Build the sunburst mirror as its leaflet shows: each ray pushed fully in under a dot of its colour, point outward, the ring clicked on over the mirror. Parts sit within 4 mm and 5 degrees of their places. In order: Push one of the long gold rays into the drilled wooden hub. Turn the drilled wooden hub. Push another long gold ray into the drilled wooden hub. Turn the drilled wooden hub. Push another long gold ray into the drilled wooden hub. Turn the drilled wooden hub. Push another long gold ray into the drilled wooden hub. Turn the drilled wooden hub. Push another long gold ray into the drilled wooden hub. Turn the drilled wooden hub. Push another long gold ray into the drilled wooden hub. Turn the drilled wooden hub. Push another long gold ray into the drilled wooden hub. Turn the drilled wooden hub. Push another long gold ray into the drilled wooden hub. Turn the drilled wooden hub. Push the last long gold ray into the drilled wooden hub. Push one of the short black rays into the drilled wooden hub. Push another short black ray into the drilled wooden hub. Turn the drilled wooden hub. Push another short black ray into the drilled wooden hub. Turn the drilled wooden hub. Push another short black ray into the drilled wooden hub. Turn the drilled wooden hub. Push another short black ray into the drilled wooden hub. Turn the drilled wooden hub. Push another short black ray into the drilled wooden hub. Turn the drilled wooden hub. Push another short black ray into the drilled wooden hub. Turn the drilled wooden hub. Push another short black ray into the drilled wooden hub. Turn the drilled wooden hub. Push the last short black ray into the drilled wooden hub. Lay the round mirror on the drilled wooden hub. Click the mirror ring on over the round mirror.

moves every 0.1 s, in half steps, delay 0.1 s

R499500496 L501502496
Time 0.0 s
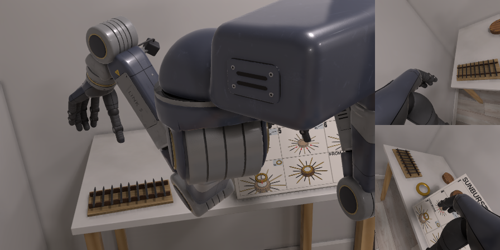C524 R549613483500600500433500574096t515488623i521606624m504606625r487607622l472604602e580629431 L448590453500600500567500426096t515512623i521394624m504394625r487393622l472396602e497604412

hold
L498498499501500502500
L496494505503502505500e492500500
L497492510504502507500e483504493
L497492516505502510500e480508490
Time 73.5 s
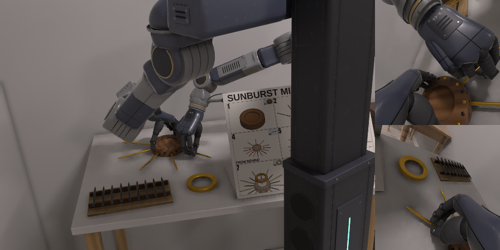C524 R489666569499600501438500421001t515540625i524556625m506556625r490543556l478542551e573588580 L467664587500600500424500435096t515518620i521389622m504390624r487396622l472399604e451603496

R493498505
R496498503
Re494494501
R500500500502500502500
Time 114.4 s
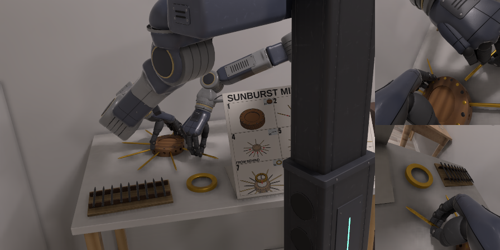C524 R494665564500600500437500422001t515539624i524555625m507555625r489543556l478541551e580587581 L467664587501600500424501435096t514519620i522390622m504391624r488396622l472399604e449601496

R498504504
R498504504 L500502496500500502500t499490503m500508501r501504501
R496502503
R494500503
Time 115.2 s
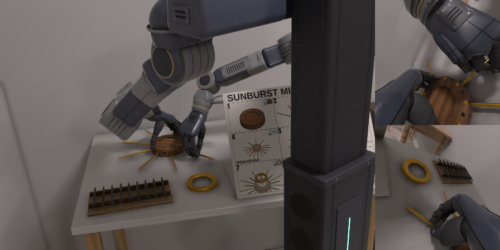C524 R492666567499600501438500421001t515539624i524555625m507555625r489543556l478541551e577588581 L467664587500600500424500435096t515519620i521390623m504391624r488397622l472399604e449601496

R491500505t502511497
R491500505
R491498505
R491498507
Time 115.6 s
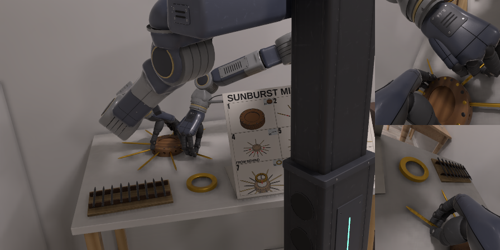C524 R489666568499600501438500422002t516539624i524555625m507555625r489543556l478541551e575588580 L467664587500600500424500435096t515519620i521390623m504391624r488397622l472399604e449601496

R491498505
R491500505 Lt500489502m499507501r500503501
R493500507
R493498505
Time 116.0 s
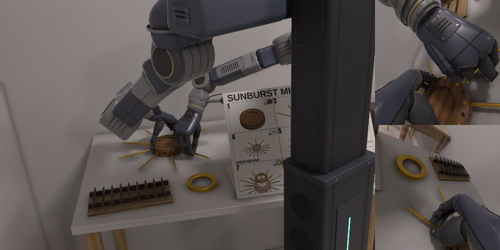C524 R488666570499600501438500421002t516539624i524555625m507555625r489543556l478541551e573588580 L467664587500600500424500436096t515519620i521390622m503391624r488396622l472399604e449601496

R496498501
hold
hold
Rt500506498i499497499m499497498 L500502496
Rt500499500i500499500m500499500
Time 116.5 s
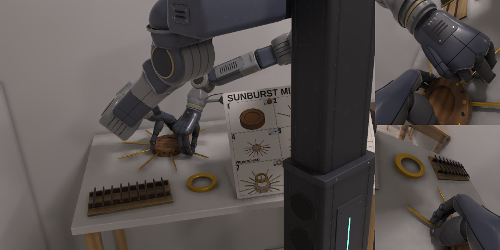C524 R487666570499600501438500421002t516539624i524556625m507555625r489543556l478541551e572588580 L467664587500600501424501436096t515519620i521390622m503391624r487396622l472399604e449601496

Rt500498500i500502500m500502500
R500498500t500497500i500503500m500503500
Rt500498500i500504500m500503500 Lt498490502i499511504m501508501
Ri500502500
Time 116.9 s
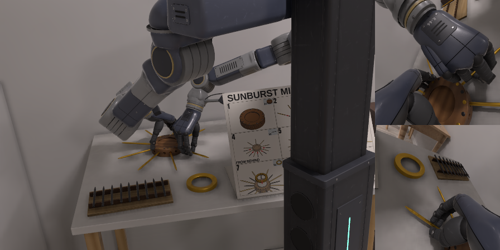C524 R487666570499600501438500422008t516535625i524559625m507558626r489543556l478541551e572588580 L467664587500600501424501436096t515519620i521390622m503391624r487396622l472399604e449601496

Rm500502500r500500503l500499504
Rt499499500r500499504l500499503
R500496498r500498507l501498506
R500488498r500499504l501500503
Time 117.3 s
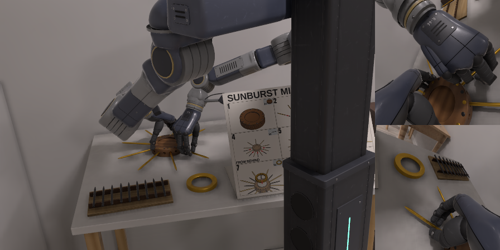C524 R487665570499600501438500421010t515535625i524559625m507560625r490541561l478540555e572588580 L467664587500600501424501436096t515519620i521390622m504391624r487396622l472399604e449601496

R515476492500502500500r500501504l500500503e517482510
R538462483500506500500r500500502l500500502
R565458484500510500500r500500502
R588462493500516500500e602478505
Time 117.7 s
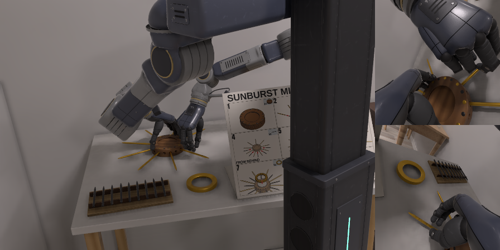C524 R495659568499600501435500424010t515534624i524559625m507560625r490541564l478540558e583583583 L467664587501600501424501436096t515519620i521390622m504391624r487396622l472399604e449601496

R599472510500520500500r500500501l501500501e609478496 Lt499495501i500505502m500504501r500502500
R602486525498520500500r500499501e603484485 L500500496t501500500i500499500m500500501r501500500
R600494535498520498500l501500501 L498496498498496502500t500501499i500498499m500498499r500498500l500498499
R598498538500520498500r500499501 L496490500500492500500t500503498i500497498m500497498r500497499l500497498
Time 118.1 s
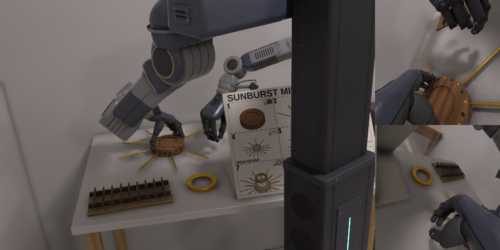C524 R517655573499600501424500435010t515534625i524559625m507560625r490540565l479540559e607579579 L467664587500600500424500435096t515520619i521389622m504390625r488395622l472399604e449601496

R598498538500520500500e586492460 L496488500500480500500t499503498i500496497m500496497r500496498l500496497
R598498536498518500500e578490457 L498492498500464502500t502507496i500489492m500491494r500488493l500491494
R598498536498518498500e572488455 L500496496500454502500t499506496m500491493l500490493
R598500538500520498500e565492452 L500498496500452500500t499503498i500490493m500494495r500490494l500490492
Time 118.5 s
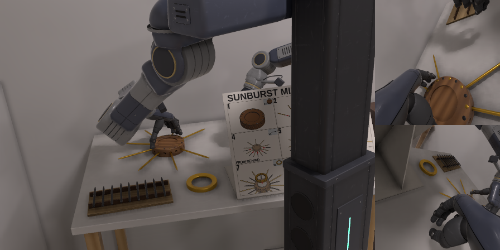C524 R541655583499600501414499449010t515534625i524559625m507560625r490540566l479539559e626578569 L467662587500600500446499416096t515527614i521380616m504381617r488384616l472388597e447604490

R600500539500520498500e559492449 L500500498500452500500t499500500i500498498r500494496l500494495
R600498539500520498500e551492450 L500500498500452500500t500499500i500501500
R598498538500520498500e542494453 L500502498502458498500i500503501
R598498540498520500500e536494456 L500506498502470500500
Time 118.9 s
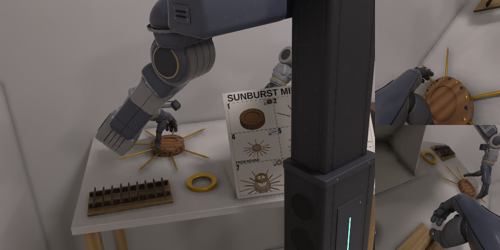C524 R561655590499600501408500461010t515534625i524559625m507560625r490540566l479539559e638576557 L467662587500600500473500404096t515526615i521380615m503379616r487380613l472384593e448608485

R598498538498520500500e529494461 L500508498500482500500l500499499
R598498538500520498500e525496465 L500506498500492500500
R596498538500520498500e520498468 L500504498500496500500t500495504i500508506m501508506r500508505l500508507
R598498538500520498500e515496476 Lt501488508i500512508m501512508r500511508l500512509
